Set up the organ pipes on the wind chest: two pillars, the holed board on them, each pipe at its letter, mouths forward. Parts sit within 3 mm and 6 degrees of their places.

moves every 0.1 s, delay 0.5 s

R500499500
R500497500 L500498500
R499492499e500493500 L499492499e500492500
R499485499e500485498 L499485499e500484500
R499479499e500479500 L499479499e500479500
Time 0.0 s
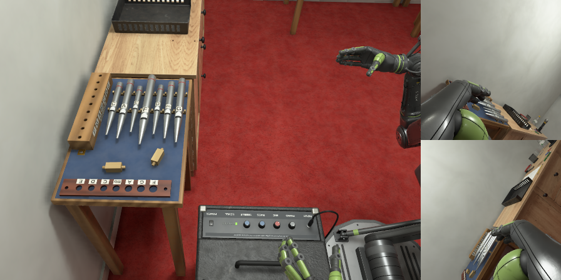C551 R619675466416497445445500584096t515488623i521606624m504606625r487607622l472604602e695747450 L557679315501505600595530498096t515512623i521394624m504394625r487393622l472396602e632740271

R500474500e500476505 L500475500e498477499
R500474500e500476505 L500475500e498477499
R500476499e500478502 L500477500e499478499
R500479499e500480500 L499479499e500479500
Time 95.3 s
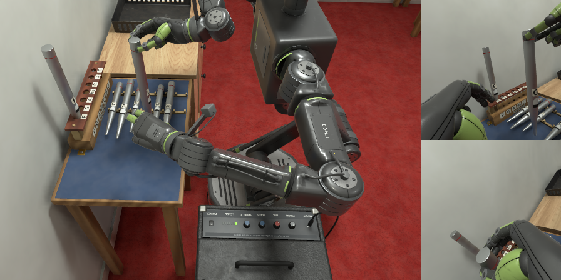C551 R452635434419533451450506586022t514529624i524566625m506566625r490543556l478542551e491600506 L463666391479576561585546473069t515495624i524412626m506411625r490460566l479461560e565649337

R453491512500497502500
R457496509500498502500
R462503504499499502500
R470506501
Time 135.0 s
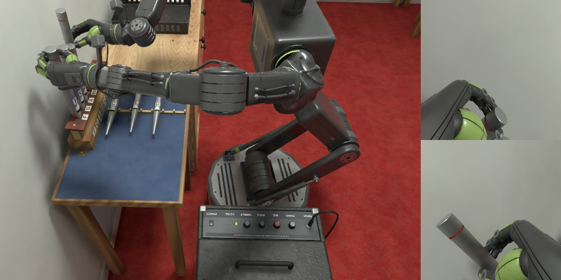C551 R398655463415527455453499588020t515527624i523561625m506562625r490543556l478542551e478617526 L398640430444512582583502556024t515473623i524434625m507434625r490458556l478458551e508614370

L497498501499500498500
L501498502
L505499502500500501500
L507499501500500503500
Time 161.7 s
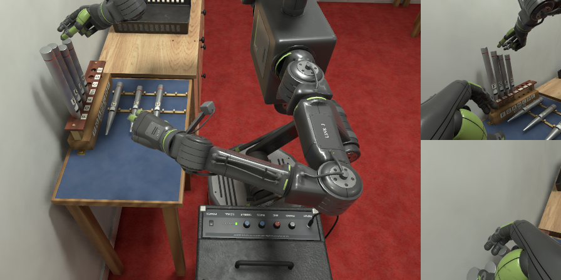C551 R400639451421543455461521590032t515524624i524570625m506570625r490541566l479539560e479616518 L463666391479577561585545473036t515479624i524427625m506428626r490460566l479461559e565649337

R494508500501498502500
hold
hold
hold
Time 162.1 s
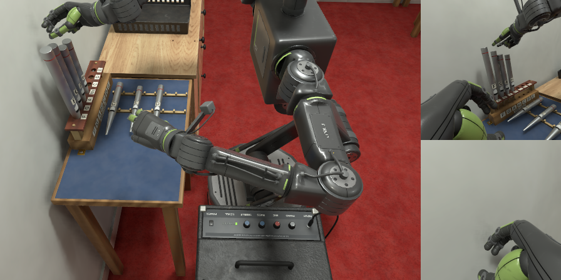C551 R393635448423538448445501583032t515524624i524570625m506570625r490541566l479539560e478616519 L463666391479577561585545473036t515479624i524427625m506428626r490460566l479461559e565649337

hold
R501503502500501501500
R501506503
R501506502
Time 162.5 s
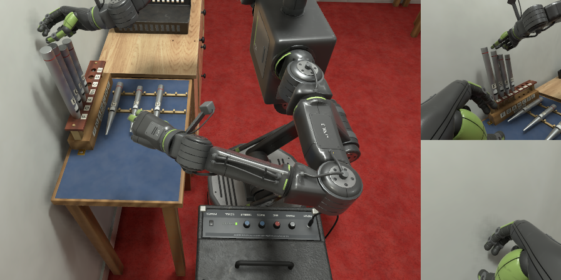C551 R391639447424538447442498582032t515524624i524570625m506570625r490541566l479539560e477618519 L463666391479577561585545473036t515479624i524427625m506428626r490460566l479461559e565649337

R501504502
hold
R501500501
R501500501
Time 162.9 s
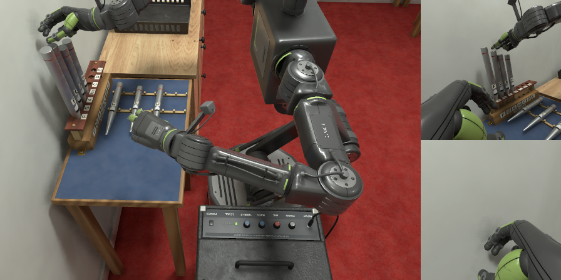C551 R391639447423537448443498582032t515524624i524570625m506570625r490541566l479539560e477619519 L463665391479577561585545473036t515479624i524427625m506428626r490460566l479461559e565649337

hold
R503500501
R505500500t499499500
R506499499
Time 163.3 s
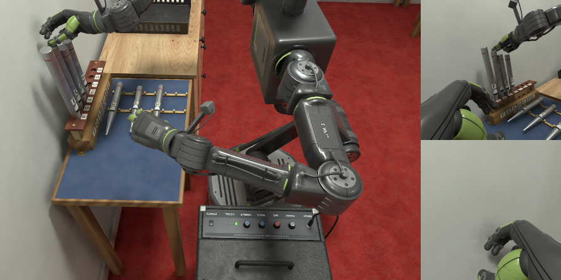C551 R391641448423537448443498582032t515524624i524570625m506570625r490541566l479539560e477620519 L463666391479577561585545473036t515479624i524427625m506428626r490460566l479461559e565649337

R506499498
R506499498t498499500
R505499499t497500500
hold
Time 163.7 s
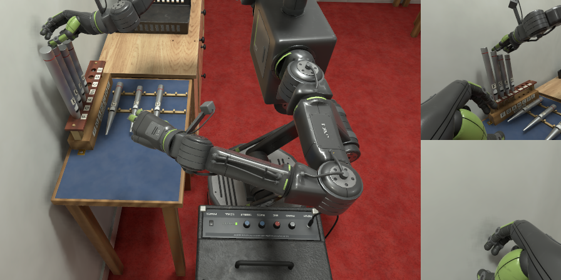C551 R392642447423537448443498582032t516524624i524570625m506570625r490541566l479539560e477620519 L463666391479577561585545473036t515479624i524427625m506428626r490460566l479461559e565649337

R500499501
hold
hold
Rt497499501
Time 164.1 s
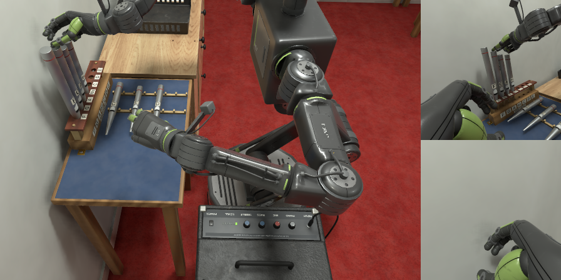C551 R394641446423537448443498582032t516523624i524570625m506570625r490541566l479539560e477619519 L463666391479577561585545473036t515479624i524427625m506428626r490460566l479461559e565649337

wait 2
R501499502t496500500
hold
R501498501t496500499
R501498501
R501498501
